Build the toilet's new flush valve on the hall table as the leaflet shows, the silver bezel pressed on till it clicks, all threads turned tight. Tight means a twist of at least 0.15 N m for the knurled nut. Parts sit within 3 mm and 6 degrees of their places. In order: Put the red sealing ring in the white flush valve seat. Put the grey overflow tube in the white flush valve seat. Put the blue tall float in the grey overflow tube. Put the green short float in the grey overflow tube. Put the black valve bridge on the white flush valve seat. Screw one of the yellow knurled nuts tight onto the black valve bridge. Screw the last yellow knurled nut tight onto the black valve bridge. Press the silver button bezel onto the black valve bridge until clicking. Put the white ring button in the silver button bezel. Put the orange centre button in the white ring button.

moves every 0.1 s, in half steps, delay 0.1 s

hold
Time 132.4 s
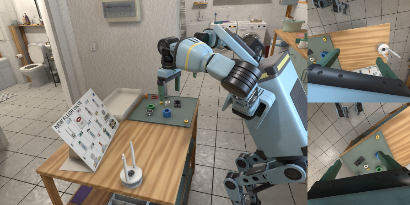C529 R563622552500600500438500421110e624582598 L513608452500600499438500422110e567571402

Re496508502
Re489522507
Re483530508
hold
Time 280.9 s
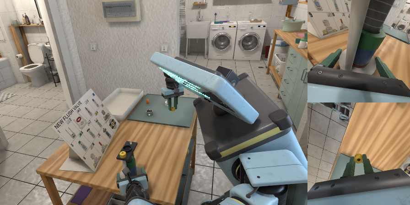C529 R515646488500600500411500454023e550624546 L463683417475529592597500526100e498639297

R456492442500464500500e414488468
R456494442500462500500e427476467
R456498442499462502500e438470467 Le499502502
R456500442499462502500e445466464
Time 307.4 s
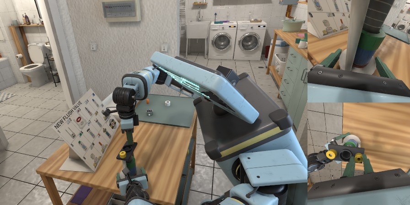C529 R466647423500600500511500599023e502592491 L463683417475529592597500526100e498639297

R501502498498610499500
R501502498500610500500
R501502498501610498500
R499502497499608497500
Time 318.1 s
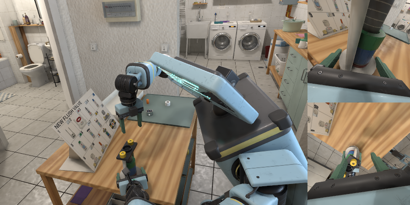C529 R468640440499600500580501560071e511591507 L463683417475529592597500526100e498639297

R512528606502476501500
R512528606502474501500
R513528604500474500500e553532570
R513530604500476500500e556532565
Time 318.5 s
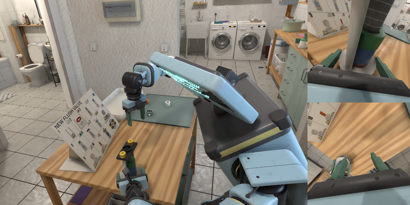C529 R471646463500600500567500574071e521599525 L463683417475529592597500526100e498639297

R513528604502476501500e558534559
R512528606503476499500
R512526606500476500500
R510528605500474500500
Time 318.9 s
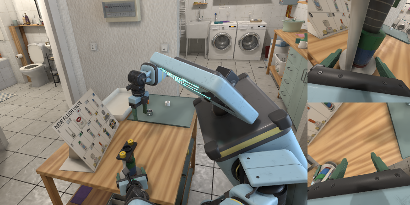C529 R474652486500600500552500585071e534607537 L463683417475529592597500526100e498639297

R512528606502474501500
R513528604502476501500e557526530
R513528604502476501500
R510528605502476501500
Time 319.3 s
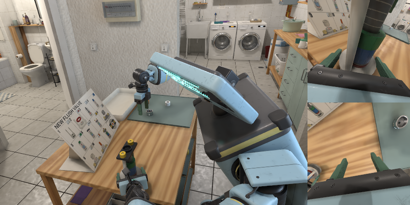C529 R477658509500600499535501594071e547614544 L463683417475529592597500526100e498639297

R512528606500476500500
R513528604500474500500
R512528606502474501500
R511528603502476501500
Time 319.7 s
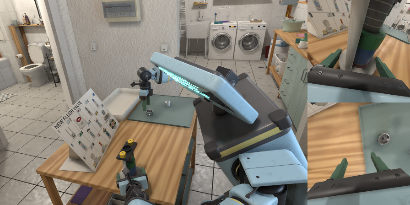C529 R480664532500600499517501599071e556620547 L463683417475529592597500526100e498639297

R511528596503478499500
R509530581502480501500
R505534557502486501500
R505538534502492501500
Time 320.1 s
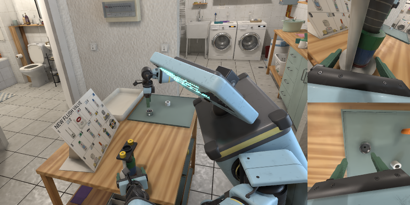C529 R482671552500600499501501600071e559623548 L463683417475529592597500526100e498639297

R501536514
R500528504
R500514500
R501504498500500500500
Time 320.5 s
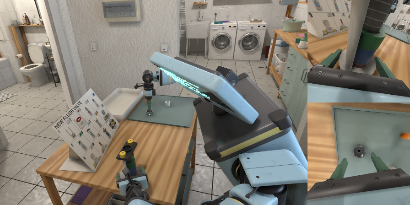C529 R482678555500600500499500600071e559624548 L463683417475529592597500526100e498639297

hold
hold
R497514501500500500492
R496528502
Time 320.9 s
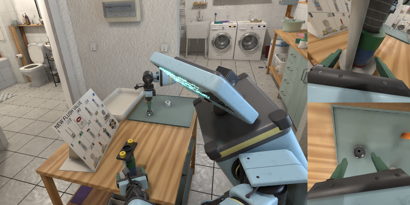C529 R482678554500600500499500600071e559624548 L463683417475529592597500526100e498639297

R498534503
R499532502e494500501
R500528500e494498501
R500524500e496500502
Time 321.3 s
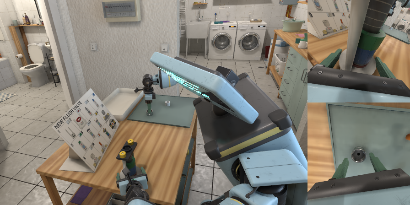C529 R482685555500600500498500600063e558624548 L463683417475529592597500526100e498639297

R499518502
R500512500
R500508500
hold
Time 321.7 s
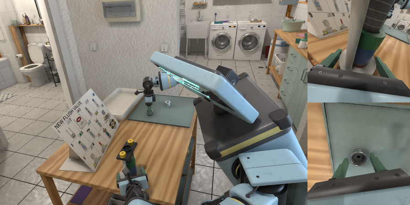C529 R482689555500600500498500600063e558625548 L463683417475529592597500526100e498639297

R500500500
hold
R500498500500500500472
hold
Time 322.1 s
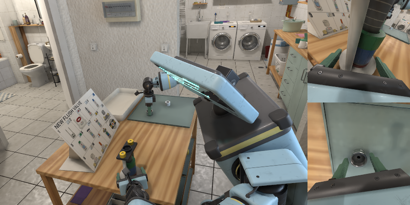C529 R482689555500600500498500600063e558625548 L463683417475529592597500526100e498639297

R500500500
hold
hold
hold
R500484500 L500506500
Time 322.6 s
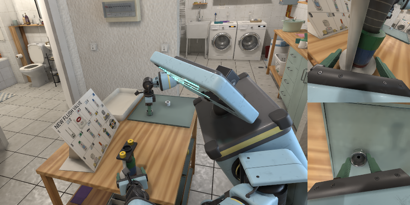C529 R482689555500600500498500600046e558625548 L463683417475529592597500526100e498639297

R500466500 L500510500
R500450500
R499442497
R495432478500494500500
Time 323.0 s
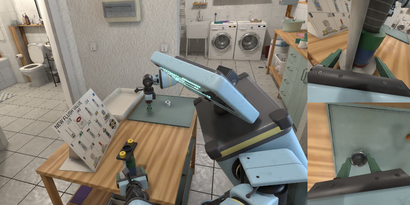C529 R482681555500600500498500600046e559623548 L463683417475529592597500526100e499640297

R493430454500488500500
R491442426501480498500
R488458408501476498500e480480495 Le499504502
R484468401498474499500e472478492
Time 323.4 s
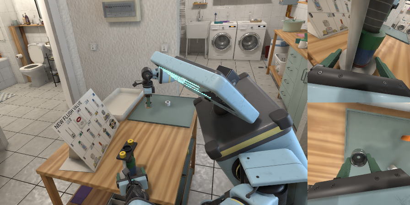C529 R481667543500600501487499599046e556620548 L463683417475529592597500526100e499640297

R485472399498474499500e469478490
R486474397498474499500
R486474400500474500500
R486474400498474499500
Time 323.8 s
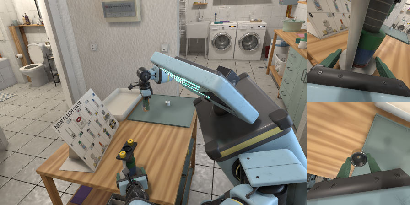C529 R477661521500600500468500595046e548616545 L463683417475529592597500526100e498640297

R486474397498474499500
R486474397500474500500e449468473
R486474400500474500500e447464467
R486472400498474499500e443468463
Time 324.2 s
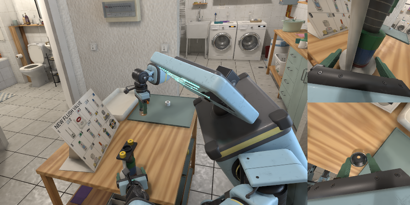C529 R475655498500600501450499587046e537609539 L463683417475529592597500526100e498641297

R485474399498474499500e443472460
R485474399499474502500e444468454
R488474398499474502500e444470449
R486472400498474499500e444468442
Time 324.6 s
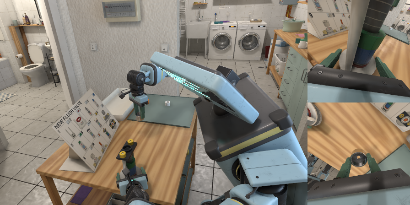C529 R472649476500600500434499575046e524602529 L463683417475528593597500526100e499641297

R485474399498474499500
R485474399500474500500
R486474400500474500500
R486474400500474500500
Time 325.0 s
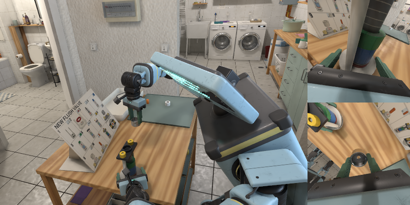C529 R469643454500600500420500561046e512597514 L463683417475528593597500526100e499641297

R486474400499474502500
R486474400497474501500e464476417
R486474400498474499500
R487476407500476500500
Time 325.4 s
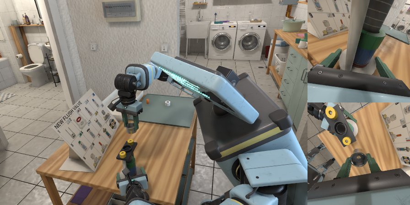C529 R466637432500600500410500544046e504592495 L463683417475528593597500526100e499641297

R488480417499478502500
R490494433499482502500
R493508451500488500500
R495520474500494500500
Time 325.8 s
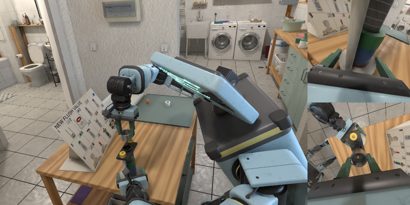C529 R464634415500600500404500530046e500592481 L463683417475528593596500526100e498641297

R496524491
R498518499
hold
hold
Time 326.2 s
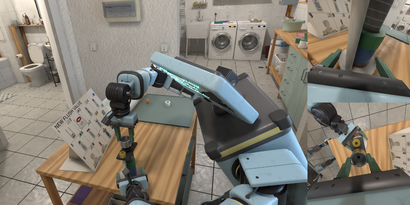C529 R463638413500600500404500528046e499593481 L463683417475528593597500526100e499641297

R499500502
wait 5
R498502503
R499506506
R499510506
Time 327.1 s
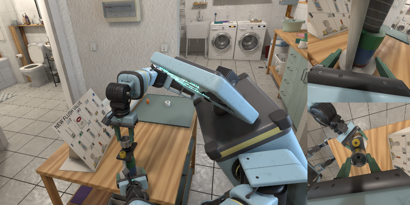C529 R463638414500600500404500528046e499593481 L463683417475528593596500526100e499641297

R499512502
R500510500
R500510500
R499510502
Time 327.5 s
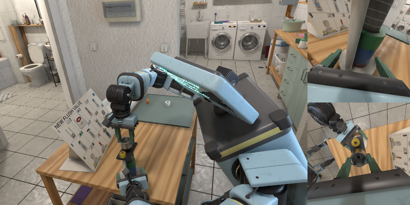C529 R463641414500600500404500528046e499594482 L463683417475528593597500526100e499641297

R497510501
R498510499
R500510500
R500510500
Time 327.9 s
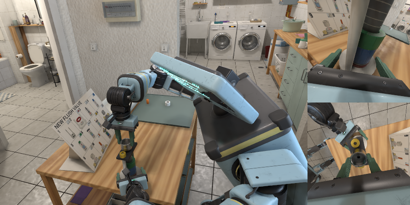C529 R463643414500600500404500528046e498595482 L463683417475528593597500526100e499641297

R499510502
R497514501
R498500499500500500500 L498500499500500500500
hold
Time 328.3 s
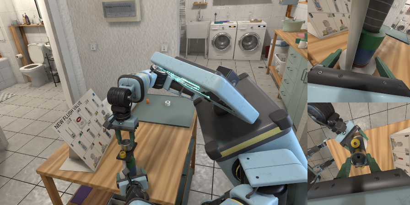C529 R463643414500600499404500528046e498596483 L463683417475528593597500526100e499641297

hold
L500500500
hold
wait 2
R499504502
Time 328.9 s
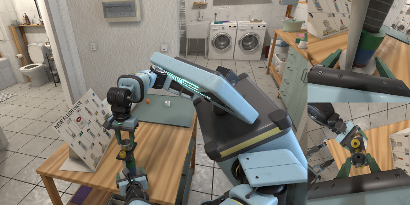C529 R463643414500600500404500528046e498596482 L463683417475528593597500526100e499641297

R499506502
R500508500
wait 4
R499508502
hold
hold
R501508503
R502508504
